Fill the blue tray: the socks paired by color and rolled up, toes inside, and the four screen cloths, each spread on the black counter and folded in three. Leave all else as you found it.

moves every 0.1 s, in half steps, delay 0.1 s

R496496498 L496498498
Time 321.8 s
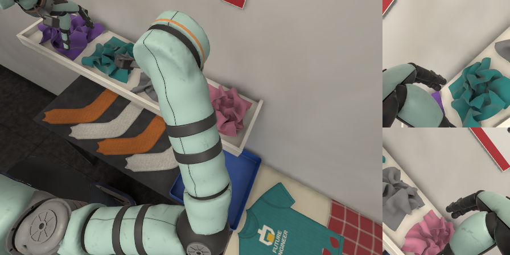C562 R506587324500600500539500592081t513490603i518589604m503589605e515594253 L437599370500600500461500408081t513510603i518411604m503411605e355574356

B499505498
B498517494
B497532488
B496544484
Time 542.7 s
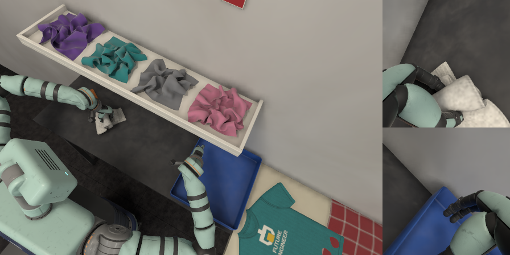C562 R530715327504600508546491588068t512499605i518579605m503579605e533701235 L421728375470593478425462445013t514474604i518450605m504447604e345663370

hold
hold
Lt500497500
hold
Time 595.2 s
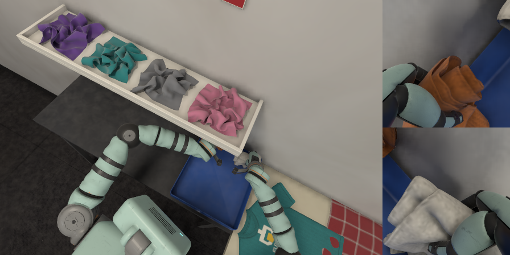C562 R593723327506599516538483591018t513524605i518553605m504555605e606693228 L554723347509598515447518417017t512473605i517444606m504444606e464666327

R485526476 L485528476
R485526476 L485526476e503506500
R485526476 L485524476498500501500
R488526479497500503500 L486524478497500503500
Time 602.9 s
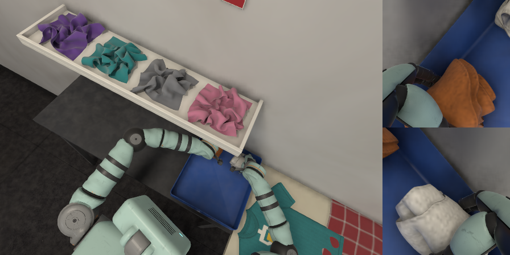C562 R592735324498600496542505591065t513504605i517581606m504582605e604696233 L553735345498600495449495414069t513501605i518421606m504418605e468673326

Rt500504500i500497500m500498500 Lt500502500
Rt500504500i500498500
Rt500501500 Lt500501500
R497482497t500497500i500501500 L499482498502500499500
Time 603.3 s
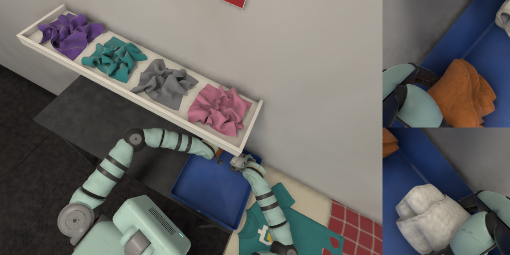C562 R592735324498600496542505591061t513506605i517579606m504580605e604696233 L553735345498600496449495414071t513502605i518419606m504418605e468673326

R497462497502500499500t500495500 L497462497504500499500t500501500i500499500m500499500
R497452497504500499500t500491499i501502499m500502500 L495452497504500499500
R496450498506500498500t500493499m500501500 L495452497503500497500t500501500i500499500
R496452498t500494499i500502499m500503500 L497454497503500497500t500501500
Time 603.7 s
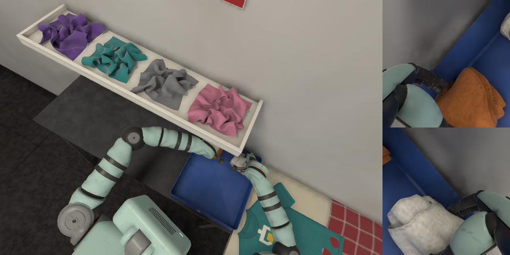C562 R592727324499600498542502591069t513499605i518581605m504581605e604692232 L553727345499600498449498414073t512503604i518418606m504418605e467669326

R495452497503500497500t500498500i500501500m500500501 L496454498503500497500t500499500i500501500m500501500
R493454485500496500500i500500501m500499500 L481456493498504501500t500496501e484474500
R490458472493492504500t500502500i500497500 L465458483494510505500t500499500i500500499
R484460466488490505500t500504501i500496501m500499500 L456460479490512506500t500499500i500499500
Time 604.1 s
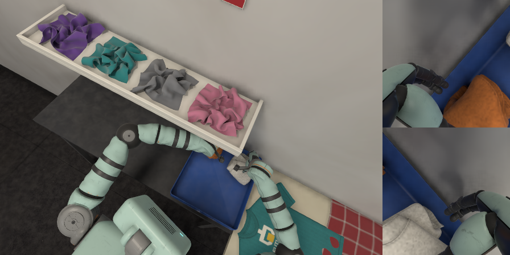C562 R591719322499600498540502592072t513497605i518582605m504581605e605689231 L551719344499600498447498415071t513502605i518419606m504418605e465664326

R484462466487488506500t500501500i500499500m500499500 L456460479488510507500t500495500i500503500m500502500
R489474478490492503500t500501500i500499500m500499500 L470474486491508505500t500501500i500501500m500501500
R497488490i500500499 L488490495495504504500t500497500i500504500m500502500
Lt500501500i500501500
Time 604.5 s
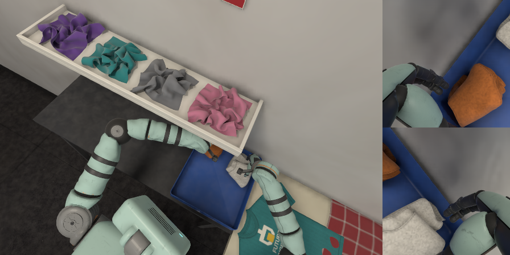C562 R589713316497600491534510594068t513499605i518579605m504580605e605684229 L543713340495600492442491419068t513500605i518420605m504419605e457659328

Ri500501500
hold
hold
hold
hold
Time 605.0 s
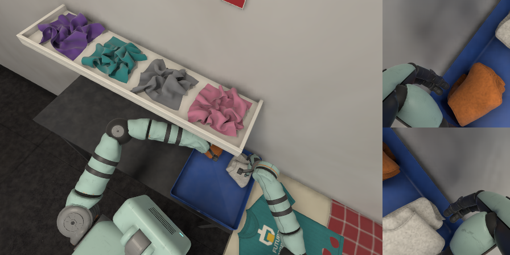C562 R589713316497599490534510594068t513500605i518580605m504580605e605684229 L544713340494599492442489419067t513500605i518421605m504420605e457659328

R498504501503504500500t500498500i500501500m500501500 L462496501502504499500
R500510506504508499500t500497500i500503500m500503500 L426496502505508496500
R496510508505510496500 L412494504503510495500
R498512507505512496500t500497500 L412494504502512496500
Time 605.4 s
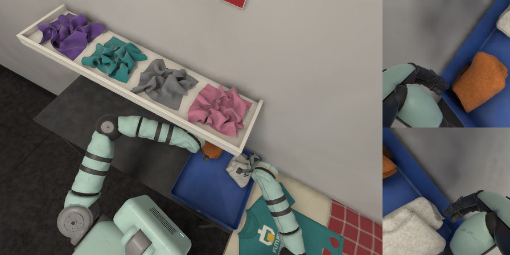C562 R589715317497600493538508592072t513497605i518582605m504582605e605685229 L531712341496600494438493422067t513500605i518421605m504420605e444658331

R500514506506512498500i500502500m500502500 L414496504503512497500
R502514506506510498500t500497500i500502500m500503500 L414496504504510499500
R502514506506510498500i500502500 L414496504503510497500
R500514506506512498500t500498500i500502500m500503500 L414496504503512497500
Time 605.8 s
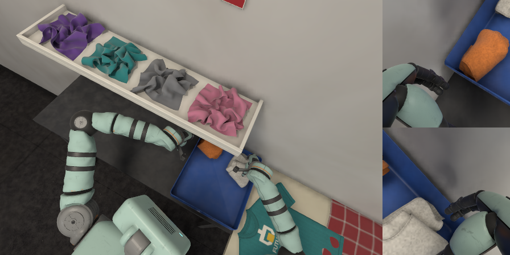C562 R590718319498600497545504589078t513494605i518584605m504584605e605686230 L515712342498600498432497427067t513500605i518421605m504420605e428659333

R500512506505512496500t500498500i500502500 L413496505503512497500
R500512506503510497500m500502500 L414498504503510497500
R500514503 L424498509502508499500
R500516500502502499500 L435500516502506499500
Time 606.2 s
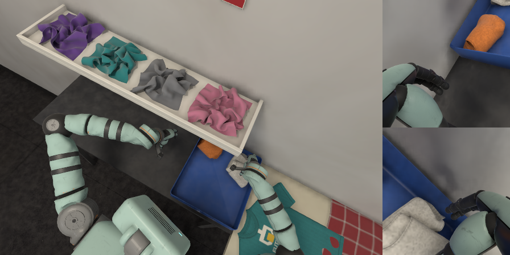C562 R590722321500600500552501585081t513492604i518587605m504587605e605688231 L496712343501600501425501433067t513500605i518421605m504420605e403662329

R499516498 L439500520502504499500
R499514498 L440500519500504500500
R499514498 L439500517500506500500
R499514498 L439500517502506499500
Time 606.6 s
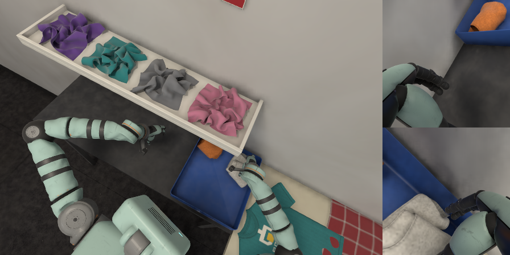C562 R590727321500600500553500585081t513492604i518587605m504587605e605690231 L482713348502600502423503436067t513500605i518421605m504420605e389665323

R499514498 L440502519502504499500
R500514497 L440500519502504499500
R500516497 L442500518502506499500
R499516498 L442500518502506499500
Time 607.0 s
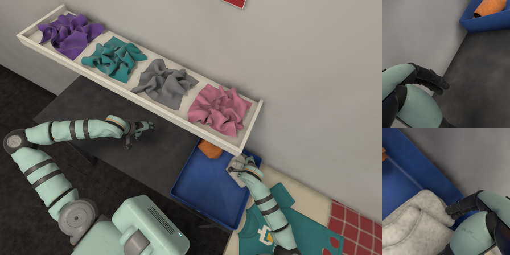C562 R590730321500600500553500585081t513492604i518587605m504587605e605692230 L471713352504600503421504439067t513500605i518421605m504420605e380666317

R499514498 L440500519502504499500
R499514498 L440500519502504499500
R500514497 L442500518502504499500
R500514497 L446500517502504499500
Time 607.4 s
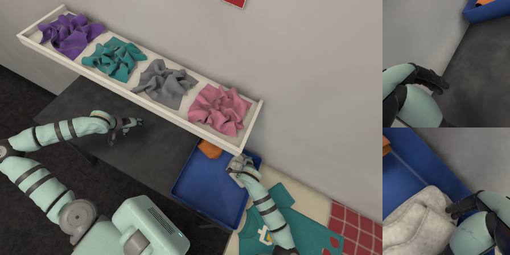C562 R590734321500600500553500585081t513492604i518587605m504587605e605694230 L458714356505600504419507442067t513500605i518421605m504420605e372667308

L466500510
L488498502
R502500499
Rt500505501i500498500m500497500
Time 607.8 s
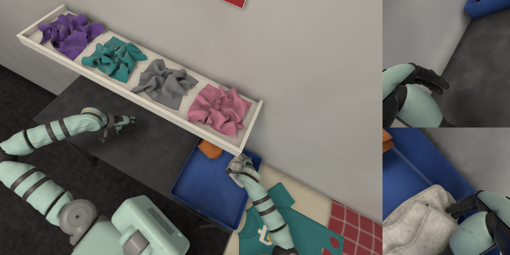C562 R590736321500600500553500585081t513492604i518587605m504587605e605695230 L452715358506600504418507443067t513500605i518421605m504420605e369667303

Ri500496500m500495500
Rt500503501i500497500m500499500
Rt500507501i500497501m500498500
Rt500503500i500497500m500498500
Rt500505500i500494500m500495500
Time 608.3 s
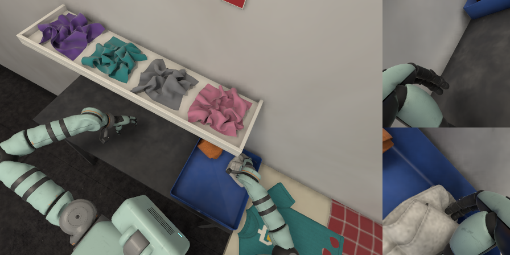C562 R590736321500600500553500585076t513495605i518584605m504584605e605695230 L452715358506600504418507443067t513500605i518421605m504420605e369667303

Rt500504500i500496500m500495500
Rt500502500i500499500m500499500
Rt500507501i500497501m500498500
Rt500503500i500498500m500498500
Rt500504500m500498500
Rt501508501i500495500m500497500
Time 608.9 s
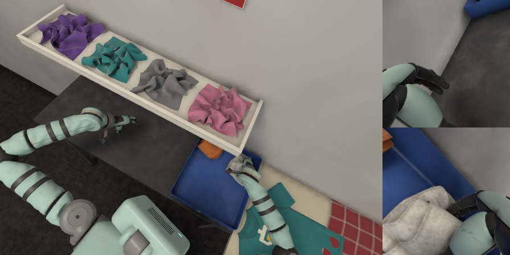C562 R590736321500600500553500585067t512499605i518579606m504579605e605695230 L452714358506600504418507443067t513500605i518421605m504420605e369667303

Rt500502500i500498500
Rt500505500i500495500m500495500
hold
Rt500501500i500499500m500499500
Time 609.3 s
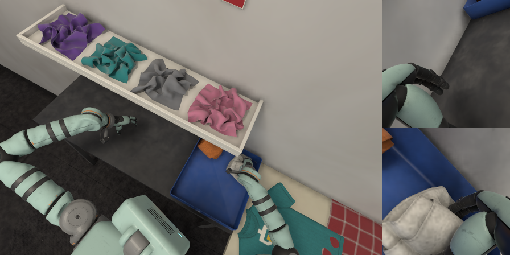C562 R590736321500600500553500585062t512501605i518576605m504576605e605695230 L452714358506600504418507443067t513500605i518421605m504420605e369667303

Rt501506500i500496500m500498500
Rt500503500i500499500
Rt500504500i500497500
Rt500509500i500494500m500496500
Rt500504500i500497500m500497500
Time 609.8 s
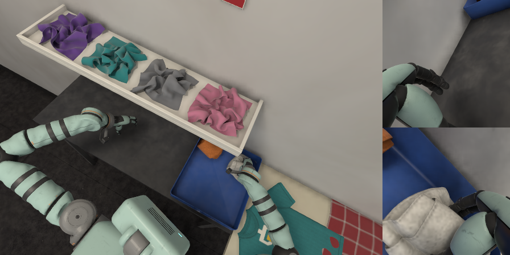C562 R590736321500600500553500585056t512504604i518573605m504573605e605695230 L452714358506600504418507443067t513500605i518421605m504420605e369667303

Rt500505500i500496500m500495500
Rt501504500m500499500
Rt500502500m500498500
Rt500504500i500498500
Rt501508500i500495500m500497500
Rt500505500i500496500m500496500
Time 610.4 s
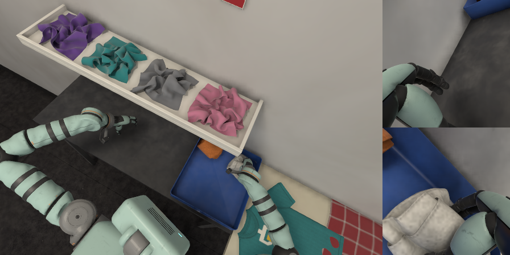C562 R590736321500600500553500585047t512509604i518569605m504569605e605695230 L452714358506600504418507443067t513500605i518421605m504420605e369667303

Rt500505500i500495500m500495500
Rt500501500i500499500m499500500
Rt501506500i500497500m500499500
Rt500502500i500498500m500498500
Ri500498500m500499500
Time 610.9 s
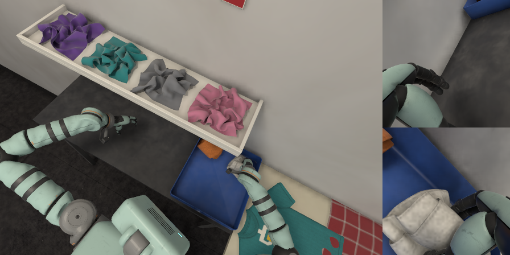C562 R590735321500600500553500585042t513511605i518565605m503566605e605695230 L452715358506600504418507443067t513500605i518421605m504420605e369667303

Rt500507499i500495499m500497499
Rt500501500i500499500m500500501
Rt500506500i500497500m500498500
Rt500502500i500501500m500500501
Rt501505500i500497500m500499500
Rt500502500m500498500
R500500500t500505500i500495500m500495500
Rt500505500
hold
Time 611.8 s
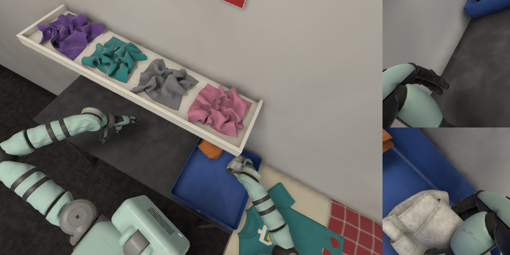C562 R590735321500600500553500585035t512513605i518561605m503562605e605695230 L452714358506600504418507443067t513500605i518421605m504420605e369667303

Rt500506500
Rt501505499i500497499m500498499
Rt500503500i500499500m500499500
Rt501504500i500498500m500498500
Rt501507499i500496500m500497500
Rt500506500m500495500
Rt500507500i500495500
Rt500502500i500499500m500499500
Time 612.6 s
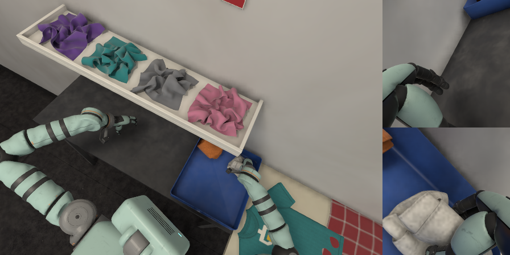C562 R590735321500600500553500585027t512518605i518558605m503557606e605695231 L452714358506600504418507443067t513500605i518421605m504420605e369667303

Rt501508498i500496499m500497499
Rt500503500i500497500
Rt501508499i500496499
Rt501511498i500494499m500496499
Rt501516496i500491497m500495498
hold
Rt500503500i500499500m500499500
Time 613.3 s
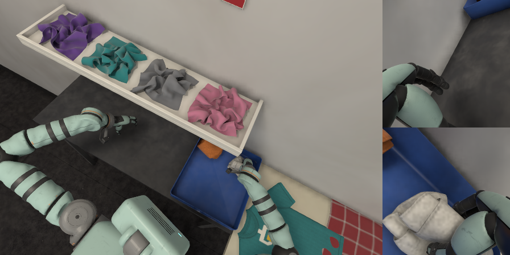C562 R590735321500600500553500585020t513522604i518554605m503554605e605695231 L452714358506600504418507443067t513500605i518421605m504420605e369667303

Rt501506499i499497500m500499500
Rt501511497i499494498m500497499
Rt500501500i499500500m501500500
Rt500505499i500498499m500499500
Rt501509498i500495499m500497499
Rt501513497i500492498
Rt501513497m500496499
Rt501512497
Rt501511497 L503498497
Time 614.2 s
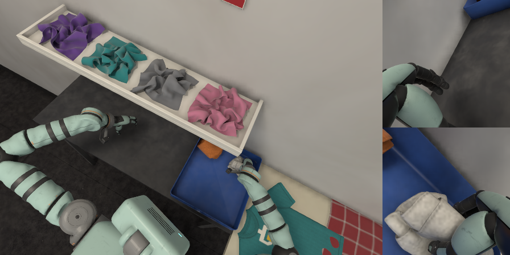C562 R590735321500600500553500585018t513524604i518554605m503554605e605695231 L452714358506600504418507443067t513500605i518421605m504420605e369667303

Rt500501500i500501500m500500501
L502496499
hold
Rt500503500i500499500m500499499
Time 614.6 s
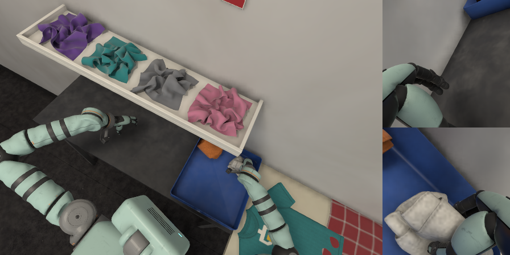C562 R590735321500600500553500585021t512522605i518556605m503555606e605695231 L452714358506600504418507443067t513500605i518421605m504420605e369667304

Ri500498500
R498490494502500499500t500504500
R494470487506500498500i500497500
R490456482507500496500t500505500m501498499
R486450480509500495500t500505499i500496500m501497499
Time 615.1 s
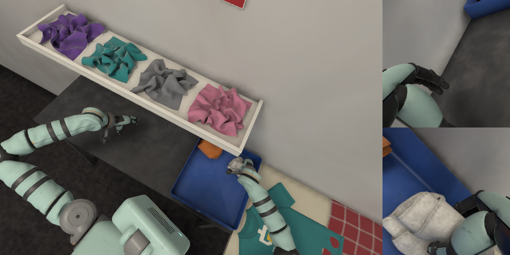C562 R589730319502600503553496585021t512522605i518556606m503556606e606692228 L452715358506600504418507443067t513500605i518421605m504420605e369667304

R484448477506502495500t501506499i500496499
R476442471505504496500m500497499e501464492
R469438466506504498500
R466438463506506498500t500506498
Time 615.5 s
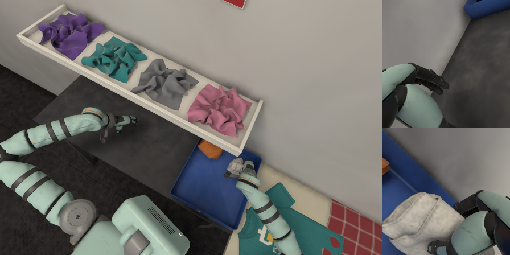C562 R584718314505599509554490583019t513523605i518555606m504555605e606685225 L452714358506600504418507443067t513500605i518421605m504420605e369667304

R465438464503506497500m500497499
R465436464503506497500
R474450472503504497500i500496499
R487476485t501506498
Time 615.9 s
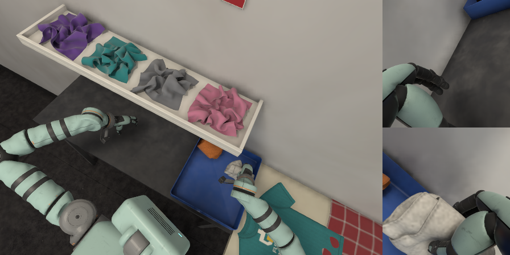C562 R578707307508599512557486581019t512523605i518555606m504555605e606679223 L452714358506600504418507443067t513500605i518421605m504420605e369667304

Rm500496499
hold
Rm499496499
Rt501507499
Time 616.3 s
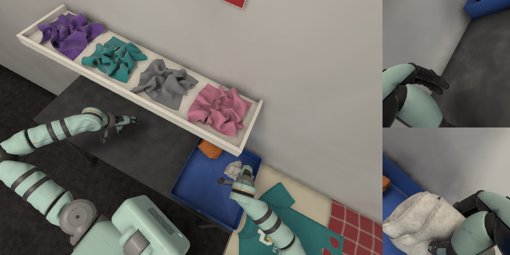C562 R577706306508599512557486581018t513523604i518554606m503554605e606677223 L452714358506600504418507443067t513500605i518421605m504420605e369667304

R500496497
Ri499496498m500497499
R500496497
hold
Rt501508499m501497499
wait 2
Rt501508498i500496500
Ri501496500
R484496506500502500500
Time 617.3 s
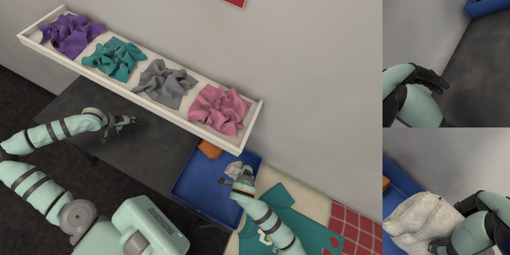C562 R577706306508599511557486581018t513524605i517555605m504554605e606677223 L452714358506600504418507443067t513500605i518421605m504420605e369667304

R456494519500504500500
R436494530500506500500
R429496534500506500500
R428494532500506500500
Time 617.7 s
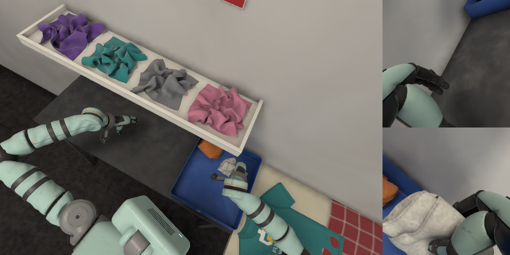C562 R567705311508599511560486579017t513524605i518554606m504554605e601675237 L452714358506600504418507443067t513500605i518421605m504420605e369667304

R431494529500506500500
R432494531i499496498m500497498
R432494531503504500500t501507497
R432494531503506500500
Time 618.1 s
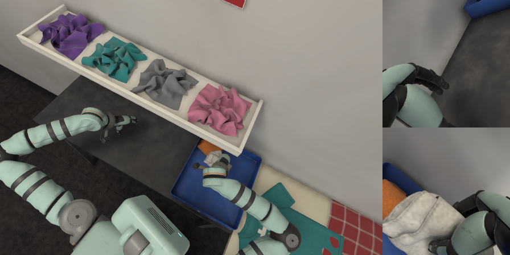C562 R554705318509599510563487577017t513524605i518554606m504554605e594671249 L452714358506600504418507443067t513500605i518421605m504420605e369667304

R432494531500506500500
R432496531500506500500t501507498i499496499
R435500534501504502500t501505499i500498500m500499500e441500555
R437504537500504503500t501507499i500496500m500498500e442510552
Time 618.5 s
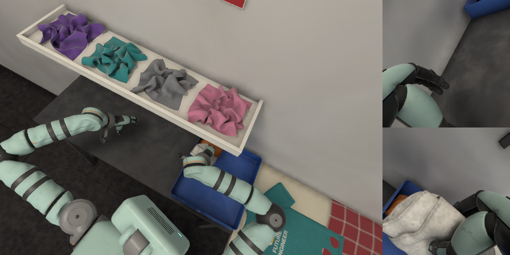C562 R538704326510599510567486573018t512524604i518554605m504554605e581666262 L452715358506600504418507443067t513500605i518421605m504420605e369667304

R440508537500504503500t501511497i500494498m500497499e436508548
R440506537501504502500t501512497i500493498e437508543
R437504537501506502500t501500501i500499500m500499500e433512541
R437506537500506503500i500501501
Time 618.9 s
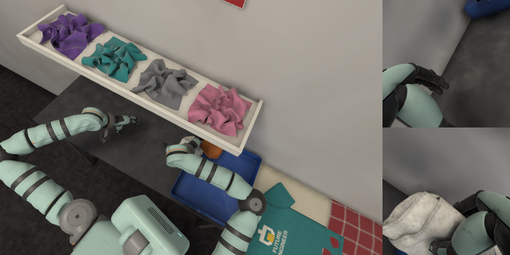C562 R523706336509599508570488571017t511525604i518554605m504555605e563666275 L452715358506600504418507443067t513500605i518421605m504420605e369667304

R440506537500504503500 L500496497
R440506537501504502500
R440506537501504502500t501504499i500498499
R452502527501504502500m500498499
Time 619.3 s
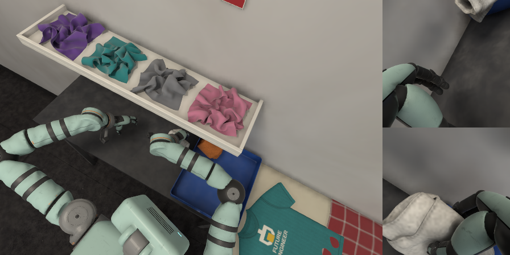C562 R510708344508599507573489568022t512522605i518556606m504556606e551668280 L452715358506600504418507443067t513500605i518421605m504420605e369667304

R478498511t501505499
Ri500498499m500497499
hold
Rt501505499i499497500
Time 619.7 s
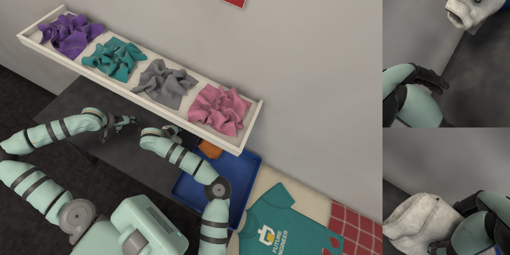C562 R504709348508599507574489567020t512523605i518555605m504555605e543669282 L452715358506600504418507443067t513500605i518421605m504420605e369667304

hold
R500498497t502506498
Ri500497499
hold
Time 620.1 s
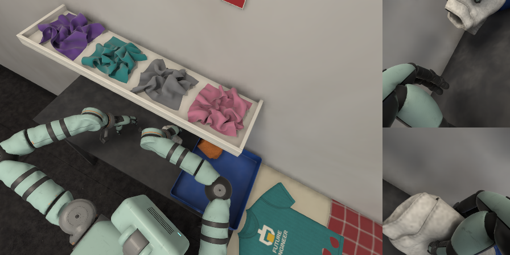C562 R504709348508599507574489567019t513523605i517555606m504555605e543669282 L452715358506600504418507443067t513500605i518421605m504420605e369667304

Rt501506499
Rt501506499i500497499m499497499
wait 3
Rm501497499
R500502497497500505500t501507498
R499516498487500516500
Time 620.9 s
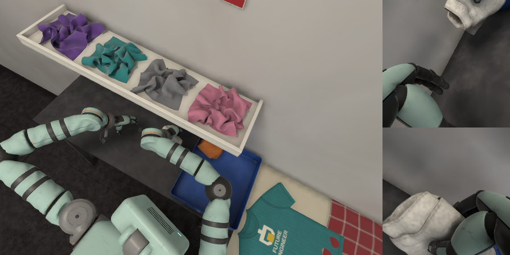C562 R504710348506600506574491567018t513524604i518555605m503554605e543670282 L452715358506600504418507443067t513500605i518421605m504420605e369667304

R497528500478500524500
R497534500475500526500t501507499
R499536498476500528500i500496499
R499534498476500528500
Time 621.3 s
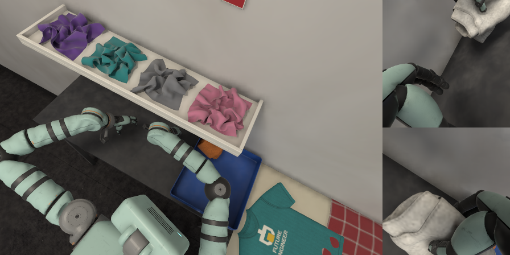C562 R503717348490599490573514566018t513524604i518554605m503554605e543674283 L452715358506600504418507443067t513500605i518421605m504420605e369667304

R497530497481500524500
R495524494487500516500
R495518491492500509500m500498500
R495516491494500508500
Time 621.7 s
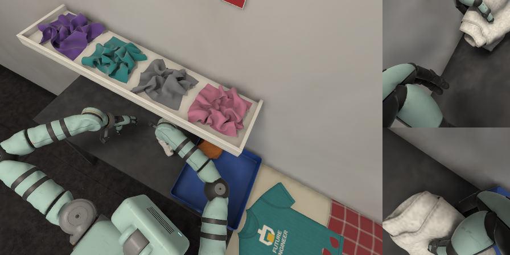C562 R501723347475594478570533563017t513524605i518554605m503554605e544680284 L452715358506600504418507443067t513500605i518421605m504420605e369667303

R494514490495500507500
R491512486i500497500
R486512483
R485510482m500498499
